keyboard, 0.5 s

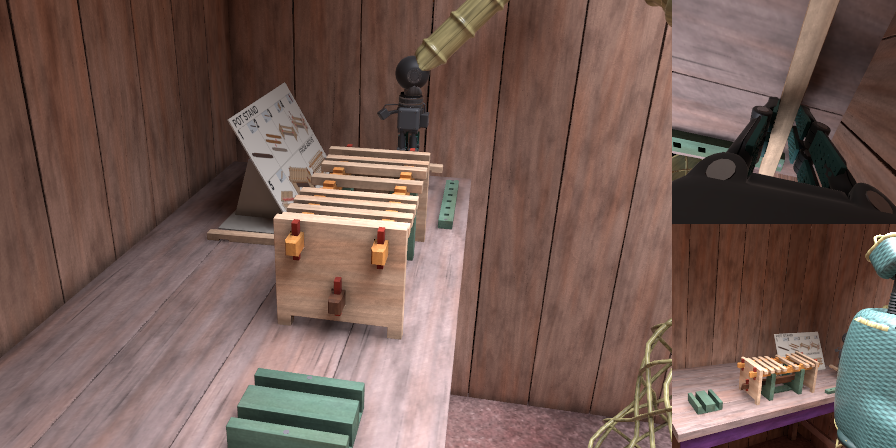R 195 539 1675, -1 100 0, 25 0 97, 23. Base. Camera 621, 0 40 92, 100 0 0

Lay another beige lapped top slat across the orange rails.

> a17 r89 s67 i2 l1 x23
